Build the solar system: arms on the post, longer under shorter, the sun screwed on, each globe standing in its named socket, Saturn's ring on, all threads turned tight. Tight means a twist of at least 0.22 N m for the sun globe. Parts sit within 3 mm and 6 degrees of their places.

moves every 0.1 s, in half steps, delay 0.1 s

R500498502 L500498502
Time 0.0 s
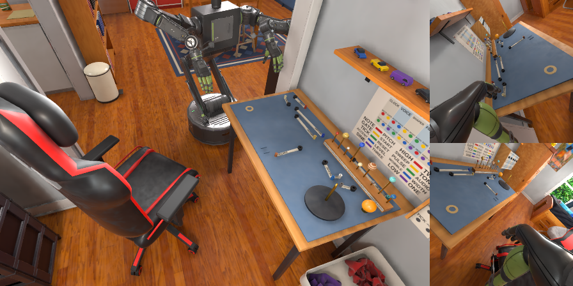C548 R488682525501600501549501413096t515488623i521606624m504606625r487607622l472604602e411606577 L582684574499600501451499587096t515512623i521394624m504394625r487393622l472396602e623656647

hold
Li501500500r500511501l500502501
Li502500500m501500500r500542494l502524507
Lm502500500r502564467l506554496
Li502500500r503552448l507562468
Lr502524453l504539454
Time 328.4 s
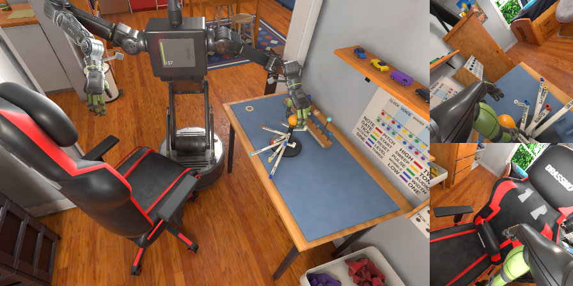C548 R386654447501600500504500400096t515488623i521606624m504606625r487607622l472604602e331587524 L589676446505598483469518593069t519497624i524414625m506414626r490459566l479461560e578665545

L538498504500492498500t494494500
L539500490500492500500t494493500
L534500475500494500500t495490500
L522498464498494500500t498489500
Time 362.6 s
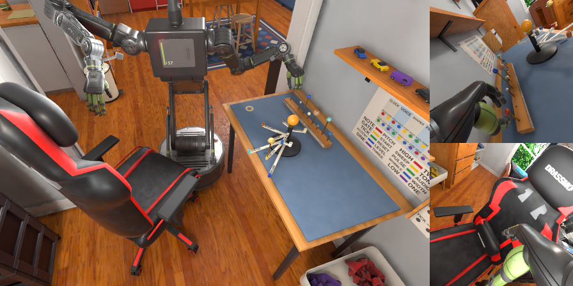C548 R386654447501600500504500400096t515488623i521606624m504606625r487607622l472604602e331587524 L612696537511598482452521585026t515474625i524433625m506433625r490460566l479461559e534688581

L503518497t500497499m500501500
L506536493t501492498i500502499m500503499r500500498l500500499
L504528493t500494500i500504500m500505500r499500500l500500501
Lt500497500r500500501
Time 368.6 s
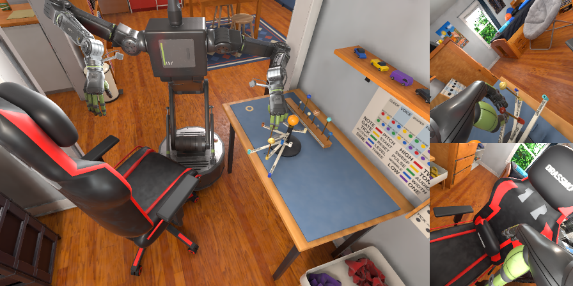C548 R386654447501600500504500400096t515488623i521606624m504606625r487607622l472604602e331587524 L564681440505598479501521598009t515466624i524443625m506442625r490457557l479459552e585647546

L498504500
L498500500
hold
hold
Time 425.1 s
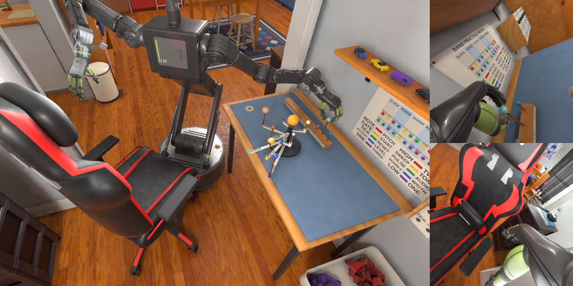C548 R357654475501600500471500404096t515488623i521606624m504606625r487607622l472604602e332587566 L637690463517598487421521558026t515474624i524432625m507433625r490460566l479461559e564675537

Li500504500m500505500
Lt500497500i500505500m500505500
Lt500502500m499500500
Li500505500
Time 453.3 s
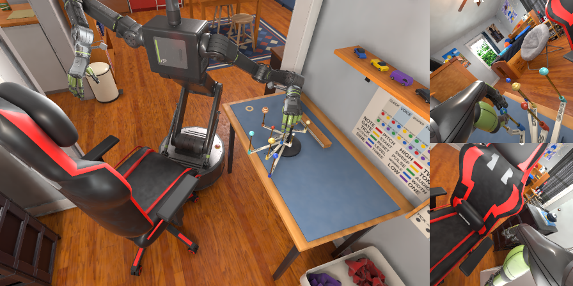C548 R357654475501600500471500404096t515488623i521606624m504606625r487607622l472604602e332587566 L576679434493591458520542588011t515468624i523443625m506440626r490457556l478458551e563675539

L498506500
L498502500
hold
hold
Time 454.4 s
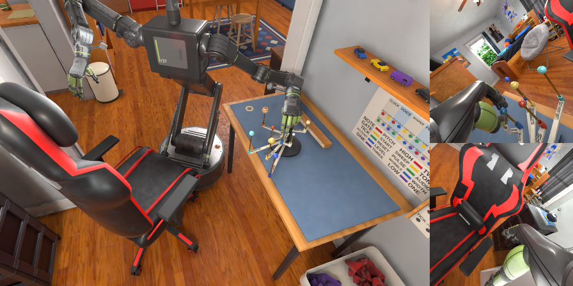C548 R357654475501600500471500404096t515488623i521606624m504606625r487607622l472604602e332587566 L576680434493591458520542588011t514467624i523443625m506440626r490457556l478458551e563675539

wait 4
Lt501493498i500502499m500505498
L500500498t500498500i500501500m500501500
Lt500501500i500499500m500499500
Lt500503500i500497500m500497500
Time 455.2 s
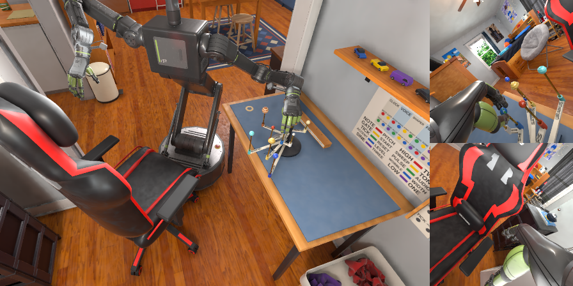C548 R357654475501600500471500404096t515488623i521606624m504606625r487607622l472604602e332587566 L576680434493591458520542588013t515468624i524443626m506439626r490457556l478458551e563675539

Lt500505500i500493500m500494500r500500501
Lt500508500i500488500m500492499r500501502l500500503
Lt500504500i500491500m500495499r500502506l500501504
Li500496500r500501504l501503504
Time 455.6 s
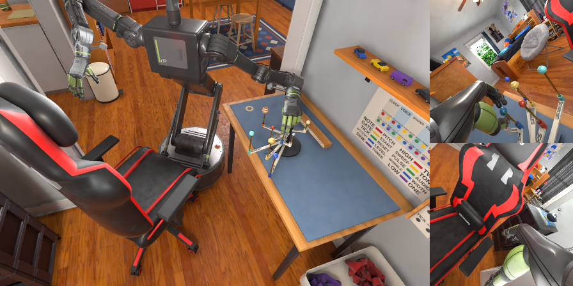C548 R357654475501600500471500404096t515488623i521606624m504606625r487607622l472604602e332587566 L576681434493591458520542588028t514475624i524432625m506432625r490458558l478459553e563675539

L498492502r500502506l501502505
L499470512m500501500r500501505l500500503
L502452527500498500500r500502503l500500503
L505452548500494500500r500500502
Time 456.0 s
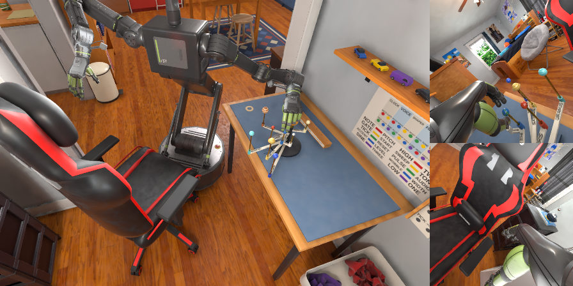C548 R357654475501600500471500404096t515488623i521606624m504606625r487607622l472604602e332587566 L577675437494590458520543588028t515475624i524432626m506432625r490460565l478460558e563674541

L509466568502492500500
L513482587502490500500l501500501
L517496598502488500500
L518504602502488500500
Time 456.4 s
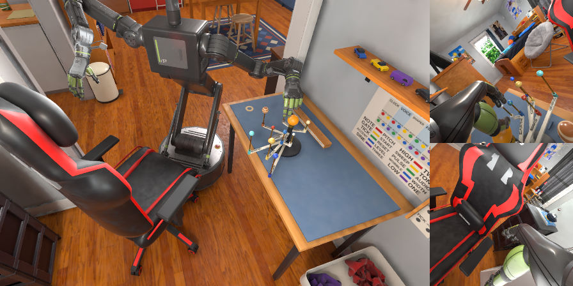C548 R357654475501600500471500404096t515488623i521606624m504606625r487607622l472604602e332587566 L580670456497591458512542590028t515475624i524432626m506432625r490460566l479461559e557675553

L518510602502488500500
L518514602502488500500
L518518602502490502500
L518520600503490503500e443514534
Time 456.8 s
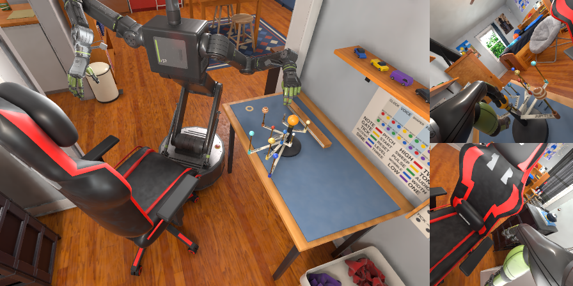C548 R357654475501600500471500404096t515488623i521606624m504606625r487607622l472604602e332587566 L585673479500591459504541591028t515475624i524432626m506432625r490460566l479461560e543677565

L521522599504488501500e446520521
L521526599502488500500e448512523
L519528599502490500500e454516512
L520528601502490500500e460516503
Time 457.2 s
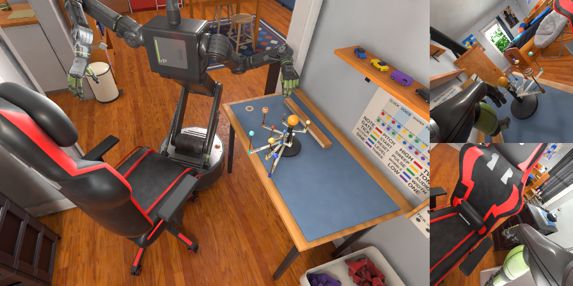C548 R357654475501600500471500404096t515488623i521606624m504606625r487607622l472604602e332587566 L589679501504591460496540591028t515475624i524432626m506432625r490460566l479461560e532681570

L521530599502488502500e465506509
L520532595503488503500
L520534595504488501500
L521536597502488500500
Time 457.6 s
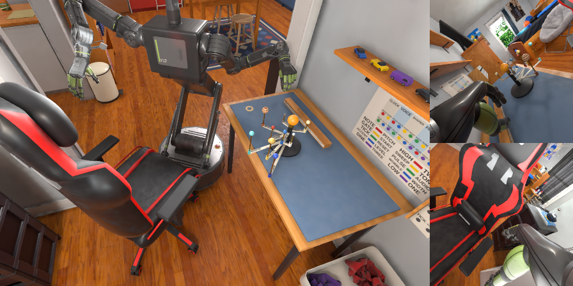C548 R357654475501600500471500404096t515488623i521606624m504606625r487607622l472604602e331587565 L594686524507592461487539591028t515475624i524432626m506432625r490460566l479461560e525681573

L522538593502490500500
L522542591502488500500
L523548589504486501500
L522552583504486501500
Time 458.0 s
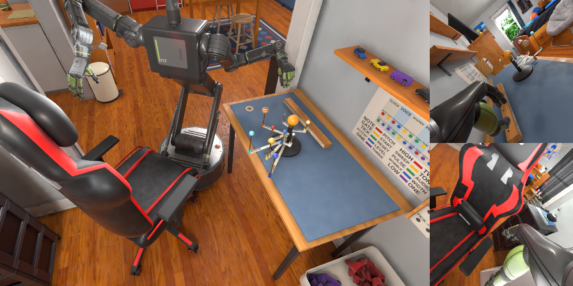C548 R357654475501600500471500404096t515488623i521606624m504606625r487607622l472604602e331587565 L599695544510592462478539590028t515475624i524432626m506432625r490460566l479461560e523679576

L522556575502488500500
L518554547502490500500
L516552518502490500500
L512550490
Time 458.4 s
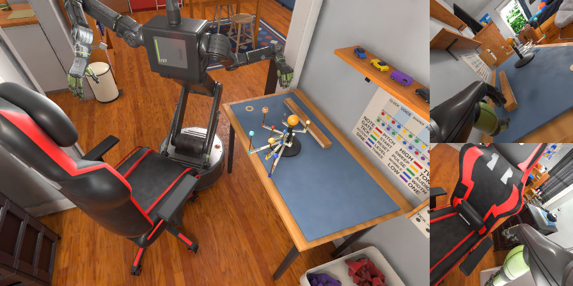C548 R357654475501600500471500404096t515488623i521606624m504606625r487607622l472604602e331587565 L604707556512592464471538588028t515475624i524432626m506432625r490460566l479461560e524678575

L509544479
L506526483502500500500
hold
hold
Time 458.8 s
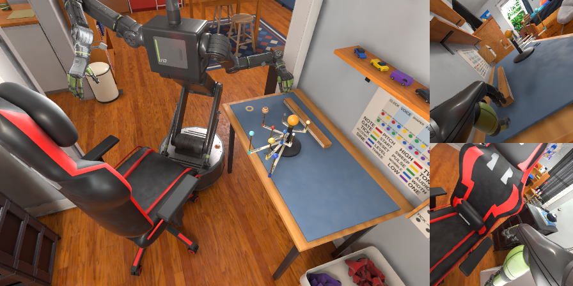C548 R357654475501600500471500404096t515488623i521606624m504606625r487607622l472604602e331587565 L605714553512593464470538588028t515475624i524432626m506432625r490460566l479461560e525681573

hold
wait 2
L500496498
hold
hold
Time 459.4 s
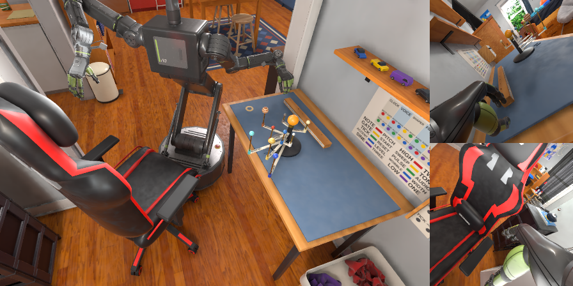C548 R357654475501600500471500404096t515488623i521606624m504606625r487607622l472604602e331587565 L605713553512593465470538588028t515475624i524432626m506432625r490460566l479461560e525680573

L501502496
L506512483
L511520468
L512516466
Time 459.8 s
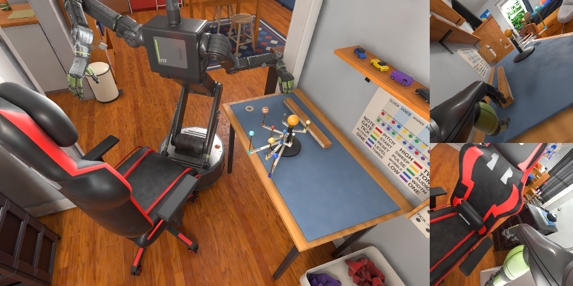C548 R357654475501600500471500404096t515488623i521606624m504606625r487607622l472604602e331587565 L606716550512593464470538588028t515475624i524432626m506432625r490460566l479461560e526682572

L511506470
L511500470
L513500462
L521500445i500497501m500497501e514516476
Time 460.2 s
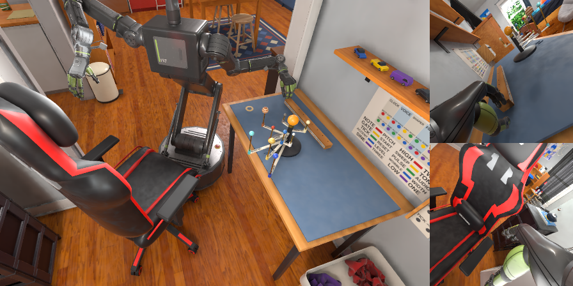C548 R357654475501600500471500404096t515488623i521606624m504606625r487607622l472604602e331587565 L609717544512593464470538588025t515475624i523435625m506434625r490460566l479461560e527683569

L526500432i500496501
L527500426
L526500428i501496500m501497501
L526500428i501496500
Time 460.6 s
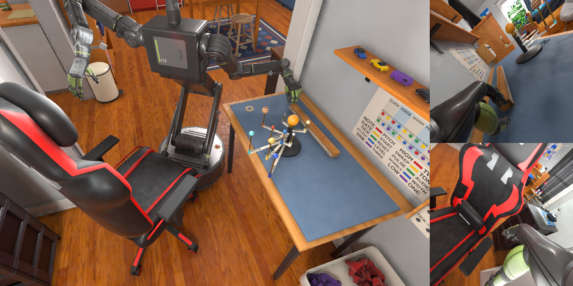C548 R357654475501600500471500404096t515488623i521606624m504606625r487607622l472604602e332587565 L614717529512593465470537588026t515475624i523434625m506433625r490460566l479461560e531687563

L526498428i501495500m501497501
L526498428m500497501
L526500428i500496501
L526500430
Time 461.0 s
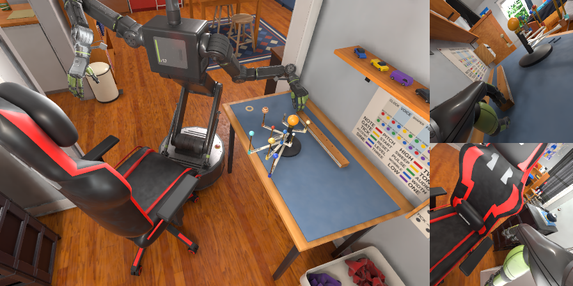C548 R357654475501600500471500404096t515488623i521606624m504606625r487607622l472604602e332587565 L620717513512593465470537588028t515474624i524432625m507432625r490460566l479461560e537688557

L526500430
L526500430
L526500430
L525500428i501497501
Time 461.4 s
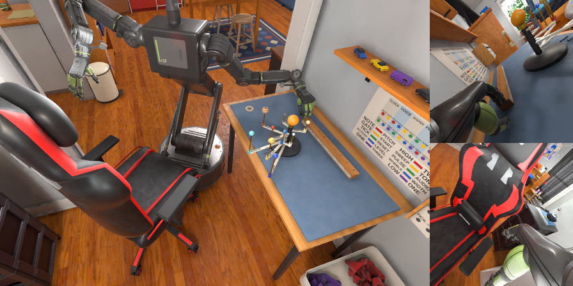C548 R357654475501600500471500404096t515488623i521606624m504606625r487607622l472604602e332587565 L625717498512593465470537588028t515474624i523432625m506431625r490460566l479461560e543688550

L525498428
L526498430
L526500428m500500501
L526500430m500501500
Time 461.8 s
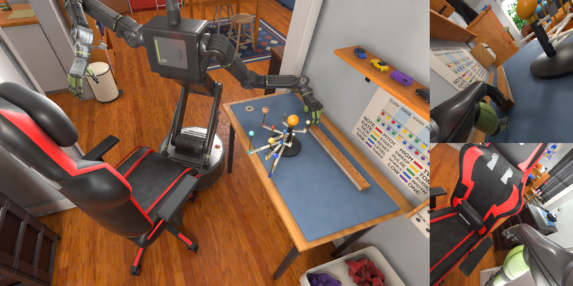C548 R357654475501600500471500404096t515488623i521606624m504606625r487607622l472604602e332587566 L631717483512593465470537588028t515475624i524433625m506431626r490460566l479461560e550687541

L524500430
L526500428i500496501
L526500430
L523500433i500495501
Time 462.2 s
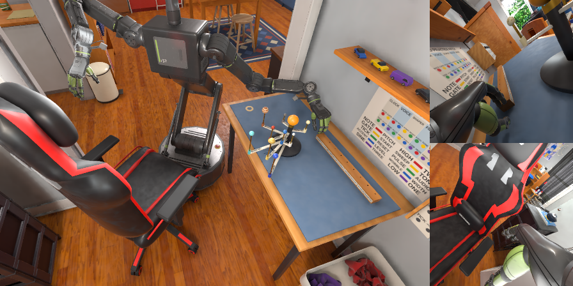C548 R357654475501600500471500404096t515488623i521606624m504606625r487607622l472604602e332587566 L637717467512593465470537588027t515475624i524433625m506432626r490460566l479461560e557684531

L519498445
L512498466
Li501495501
hold
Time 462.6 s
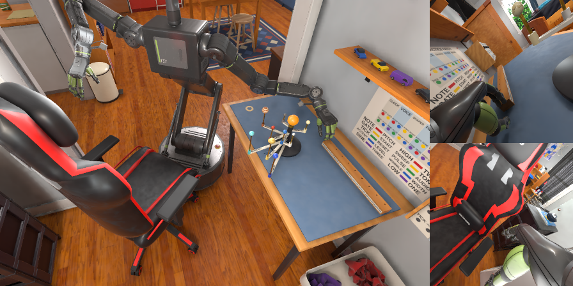C548 R357654475501600500471500404096t515488623i521606624m504606625r487607622l472604602e332587566 L639717460512593465470537588028t515475624i523432626m506432626r490460566l479461560e560682525

hold
L493486511
L489476520
L490474524i500502500
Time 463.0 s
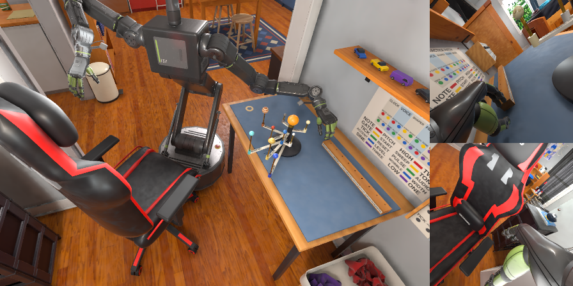C548 R357654475501600500470500404096t515488623i521606624m504606625r487607622l472604602e332587566 L639715462512593465470537588030t515475624i524428626m506432626r490460566l479461560e559683528

L491476521i500504499
L493486511
hold
hold
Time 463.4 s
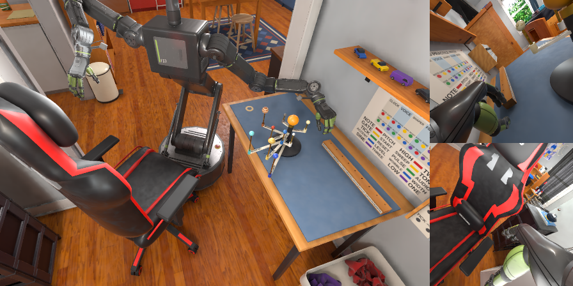C548 R357654475501600500470500404096t515488623i521606624m504606625r487607622l472604602e332587566 L638712465512593465470537588028t515475624i524432625m506432626r490460566l479461560e559683530

hold
Lt500504501i499494501m499504497
L498496500t500515502i497482502m499517486
Lt500528501i494471501m499525466
Lt501530499i495473499m500519456
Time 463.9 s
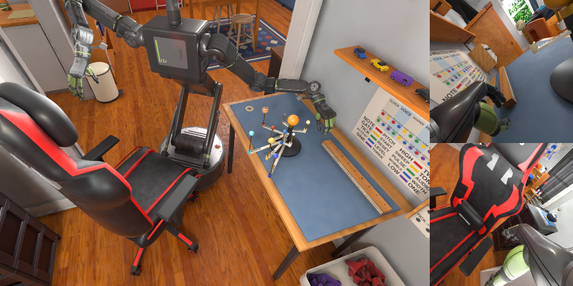C548 R357654475501600500471500404096t515488623i521606624m504606625r487607622l472604602e332587566 L638712465512593465470537588037t514483626i523420627m506443617r490460566l479461560e559683530

Lt501524497i494480496m501506468
Lm501501485
Lm500500494
hold
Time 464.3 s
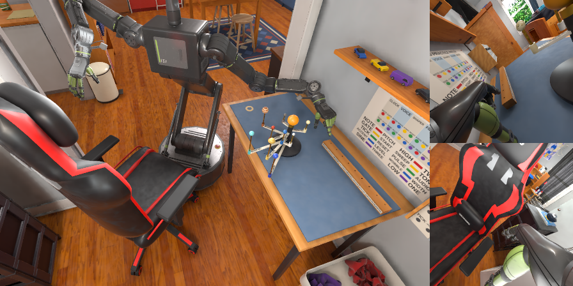C548 R357654475501600500471500404096t515488623i521606624m504606625r487607622l472604602e332587566 L638712465512593465470537588070t515511623i516395624m506456578r490460566l479461560e559683530

Lm500500497
L496496501500502500500t500490501i500505501
L481488510504510501500t500484500i500511501
L462480524508520502500t500485498i500513501
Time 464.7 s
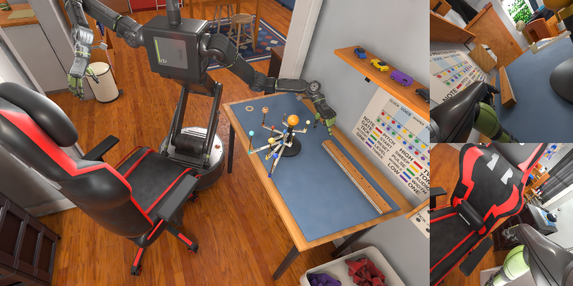C548 R357654475501600500471500404096t515488623i521606624m504606625r487607622l472604602e332587566 L637711465511593465472537588065t515507624i516398625m506457575r490460566l479461560e559682532

L438478539510528502500t499489493i499513494
L419484549510532502500t500488486i499513487
L410488554510534502500t501489487i501512485e468510550
L410492555510532500500t500496499i500504498m500500499l500500499
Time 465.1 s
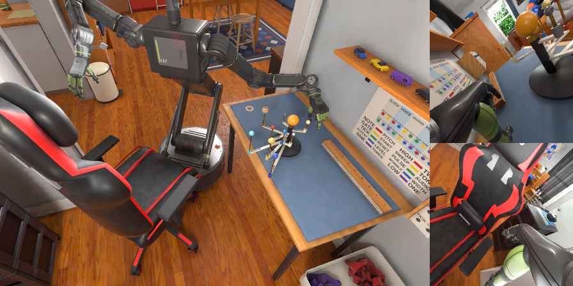C548 R357654475501600500471500404096t515488623i521606624m504606625r487607622l472604602e332587566 L622708475503595470491530595036t515488614i515417616m506457574r490460566l479461560e554683542

L412496556512532501500t500499497i501502495m500499500l500501500
L410498555512532503500t499500496i500501496
L410498555510530502500t501499495i501502493
L410500555510530500500t500500497
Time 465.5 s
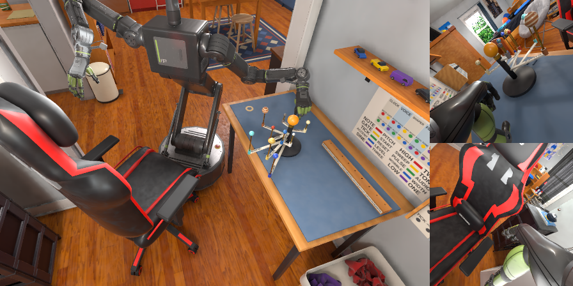C548 R357654475501600500471500404096t515488623i521606624m504606625r487607622l472604602e332587566 L603707488498598478514522597031t515485609i516422609m506456574r490460566l479461560e546684554

L409502557511530498500t501500498m500501500l500499500
L410504555511530498500
L410504555510530500500
L410506555509532498500
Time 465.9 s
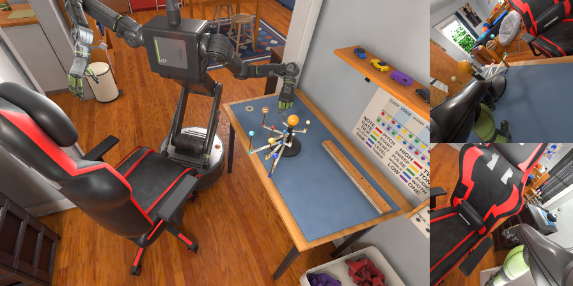C548 R357654475501600500471500404096t515488623i521606624m504606625r487607622l472604602e332587566 L583707502496599486535514593030t516484607i516422607m506457574r490460566l478461560e535683565

L410508555509532498500e440494538
L410510555511532496500e436492537
L410514554509532496500e434488536
L412518552509532496500e435474543
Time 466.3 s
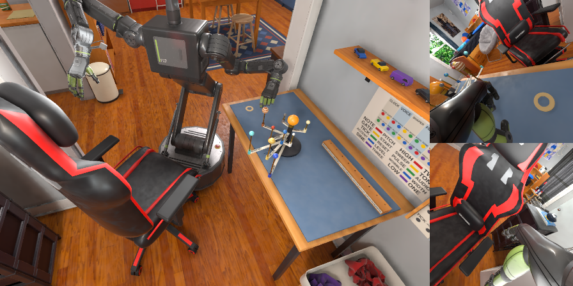C548 R357654475501600500471500404096t515488623i521606624m504606625r487607622l472604602e332587565 L564709515497600494557506582030t516484607i516422607m506457574r490460566l478461560e521681574

L431520542509530496500e453462545
L455524527507524497500e473462537
L477536513504514499500e488472524
L493544503e497482514
